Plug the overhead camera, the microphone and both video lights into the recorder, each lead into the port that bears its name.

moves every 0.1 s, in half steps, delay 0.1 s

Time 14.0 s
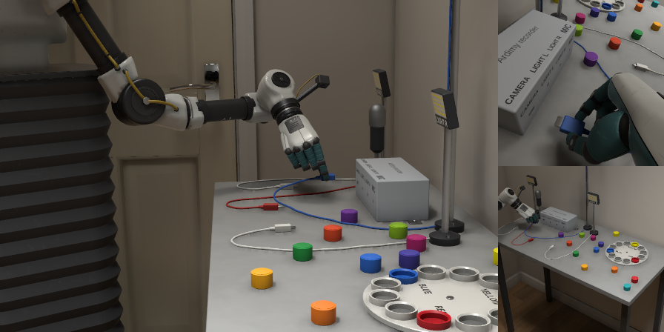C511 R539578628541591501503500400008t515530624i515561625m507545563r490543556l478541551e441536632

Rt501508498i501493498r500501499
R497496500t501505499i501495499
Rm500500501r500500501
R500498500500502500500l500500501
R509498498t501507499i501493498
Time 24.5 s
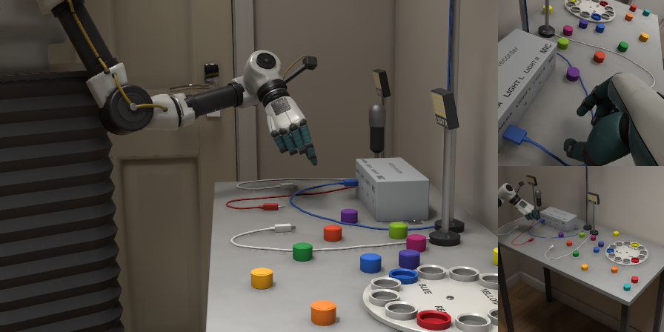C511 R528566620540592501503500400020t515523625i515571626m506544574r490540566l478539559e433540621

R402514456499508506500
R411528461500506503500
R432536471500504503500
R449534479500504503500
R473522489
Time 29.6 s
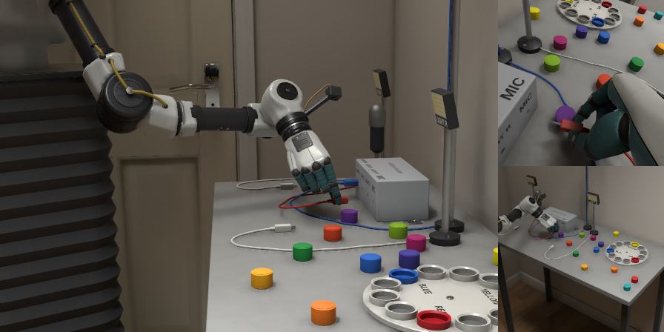C511 R539579586540591501503500400002t515534624i516557626m506545563r490543556l478542551e439532599

hold
R500498503
hold
R500496503
hold
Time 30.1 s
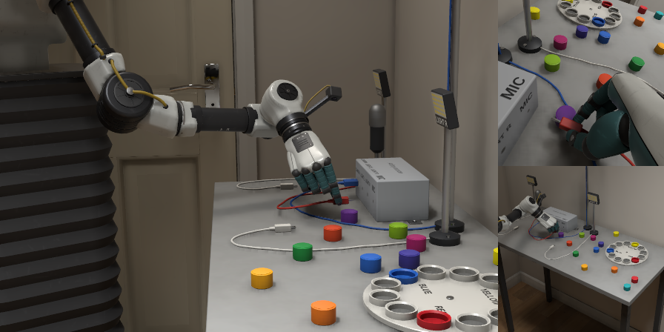C511 R539579586540591501503500400003t517534625i517557626m506545563r490543556l478542551e439532599

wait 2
R507498502t501511497i501490497
R517500502500498500500
R525502502i501489496
R525502502500496500500
R523500502
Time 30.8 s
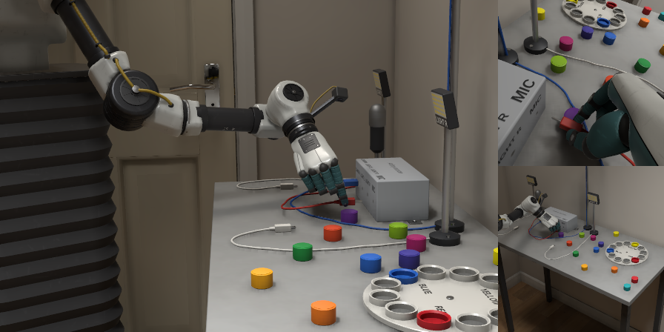C511 R543580587540592502504500400002t517534625i516557626m506545563r490543556l478542551e441532601

R520498502
R514496501
R508494501
R506496501499502498500
R507496502
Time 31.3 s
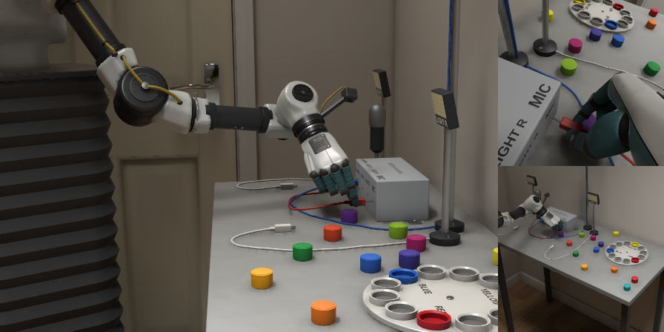C511 R547580587540592502505500400002t517534625i516557626m506545563r490543556l478542551e446530605

R509496505500504500500
R508496504
R505494503t501512496i502488496
Rt502514496i502486495
Rt503516495i503484494
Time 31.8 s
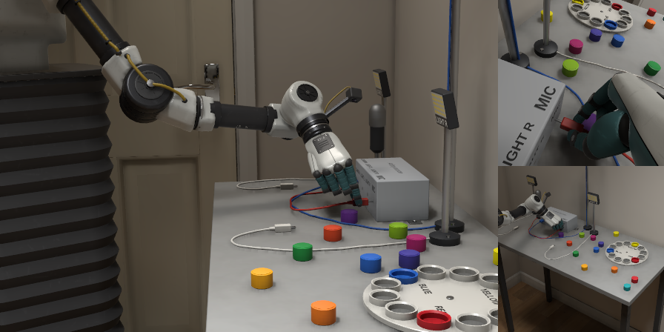C511 R549580587540592501503500400002t515534624i516557626m506545563r490543556l478542551e448529607

Rt503518494i503481493
Rt503520493i504479492
R503496503t504525489i505474487
R504496505t504526489i505473487
R507496505500502497500
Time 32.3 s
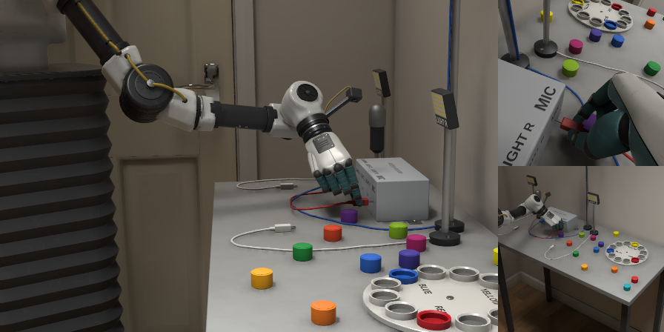C511 R549580587540592501503500400001t515535624i516557626m506545563r490543556l478542551e448529607

R508494506
R511494507500502500500t504526489
R508494506500502500500
R509494505
R509496505500502497500
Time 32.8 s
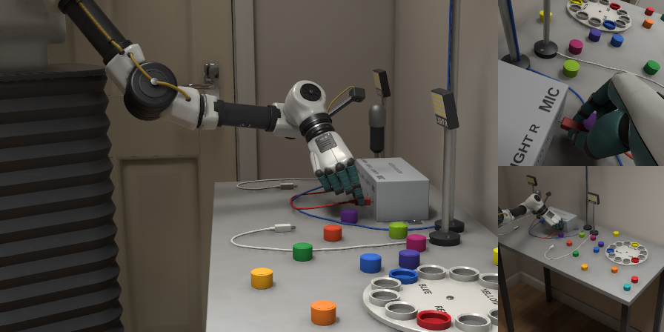C511 R550580587540592500500500400001t515536624i516557626m506545563r490543556l478542551e450528609

R512494505
R514494507502502499500
R516494507
R516494507500502497500
R518494509
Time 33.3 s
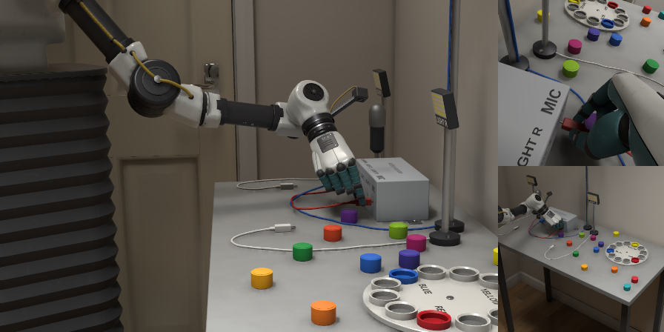C511 R551580587540592499498500400000t513536624i516557626m506545563r490543556l478542551e452527611

R519494510500502497500t507525489
R518494509
R515494509
R515494509500500497500
Rt508524490
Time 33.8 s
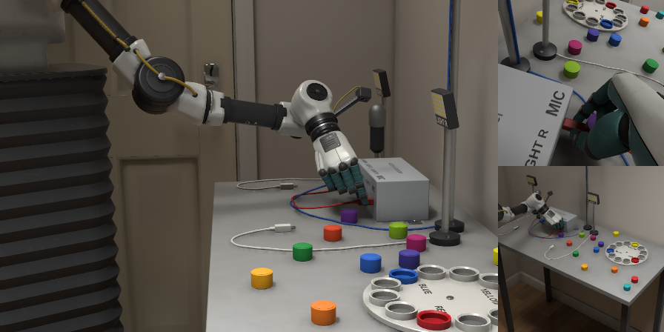C511 R552580587540592498496499400000t513537624i516558626m506545563r490543556l478542551e454526613

R515494509
hold
Rt505524489i505471486
R514494507t505523490i505472487
R508494504500494497500t505521492i505474489
R501496502502488499500t505519493i504476490
R497496500502486499500t505518493i504477490
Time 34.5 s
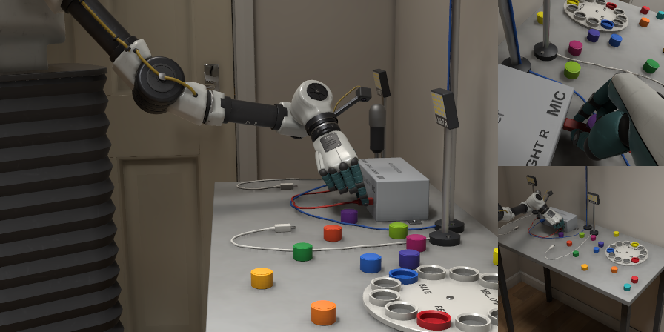C511 R552580587540592498497499400000t512537623i516558626m506545563r490543556l478542551e454526613

R493498498502488499500t505518494i504478491
R494496499500492497500t503517494
R494496499499494498500t501517494i501480492
Rt500512496i502486495
R494496499500498500500t500507498i502491497
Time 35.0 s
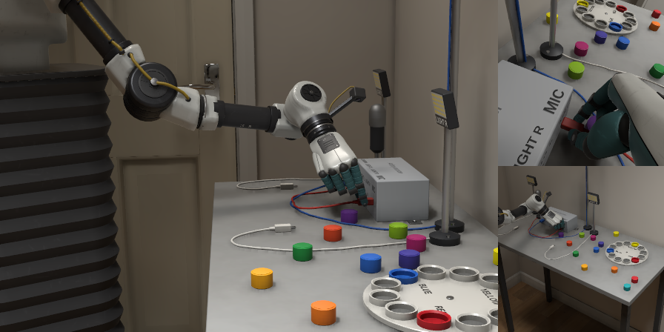C511 R551580587541591501505499400001t515535624i516558626m506545563r490543556l478542551e450528608

Rt500510497i502489496
Rt500512496i502487495
Rt500514495i502485495
Rt500507498i501493498
Rt500499500i501500500
Rt500498500i500502500
Rt500496500i500504500
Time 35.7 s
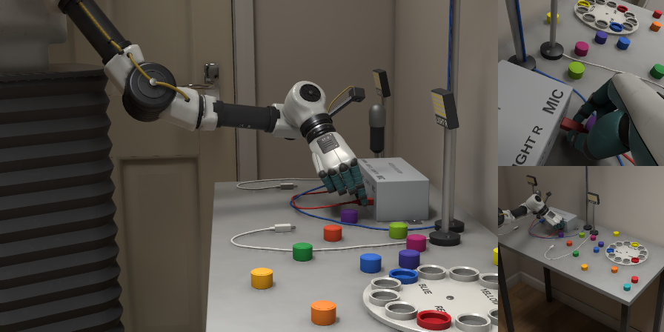C511 R551580587541591502505500400004t515533624i516559626m506545563r490543556l478542551e449529608

Rt500490500i499511499m500500502r500499502l500499501
Rt500488500i499512500m500501504r501497503l500500503
Rt500493500i499508500m500499504r500498506l500499504
Rt500498500m500498508r500499504
Rt500501500m500497505l501498505
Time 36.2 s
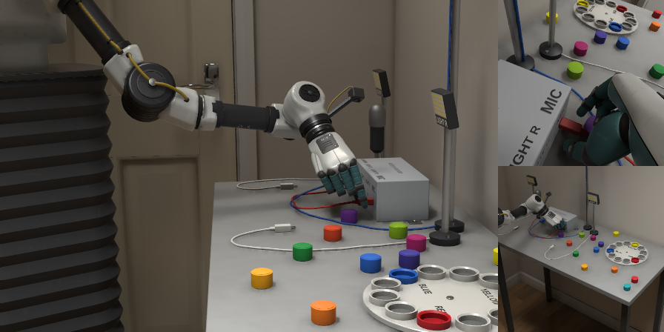C511 R551580586541591502505500400021t515522624i515571626m506545567r490540561l478541555e449529607

Rm500499504r500500502l501498503
Rm500500502r500500502l501499503
Rr500500502
Rm500501502r500500502
Rr500500502l500500501
R494488502
R487474500
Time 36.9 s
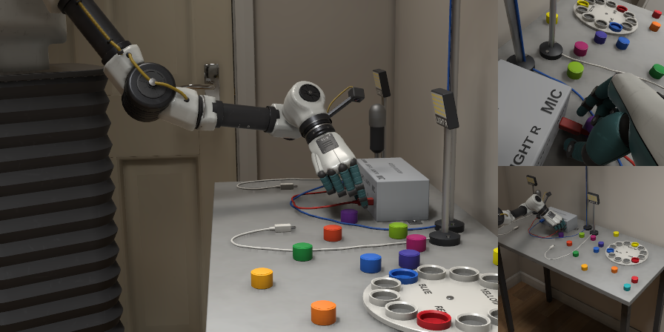C511 R551580587541591502505500400020t515523624i515571626m507543574r490540565l479539560e449529607

R476458496
R464442494
R445438486
R423448475500498503500
R408468464499496506500
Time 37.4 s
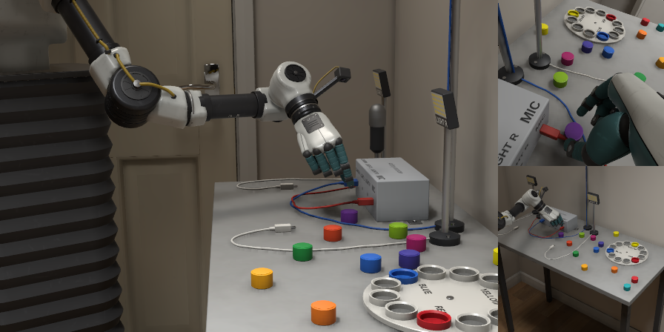C511 R542569585541591502505499400020t515523624i515571626m507544574r490540566l478539560e443530597

R402484459499496506500
R403496458499496506500
R407502460499494506500
R413510463499494506500
R422522468502496506500
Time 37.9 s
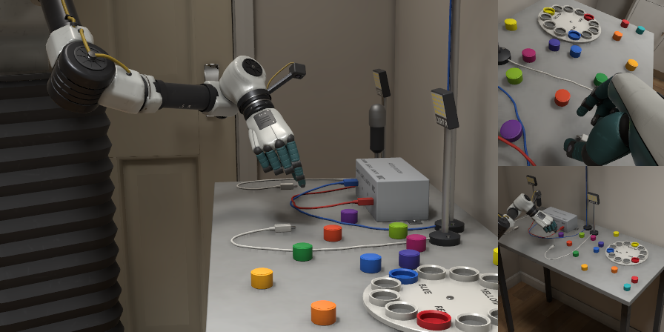C511 R518567575537593502510499400020t515523624i515571626m507544574r490540566l478539560e426517567

R436532475502498506500
R454534481
R470528489
R485514494
R494502499
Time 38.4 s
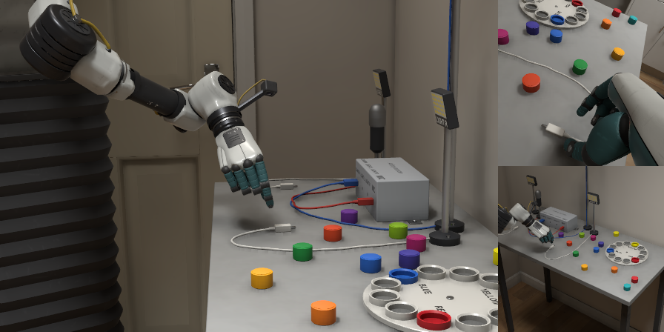C511 R506574570535594504511500401020t515523624i515571626m507544574r490540566l478539560e421502555

hold
hold
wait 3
R503498503
hold
hold
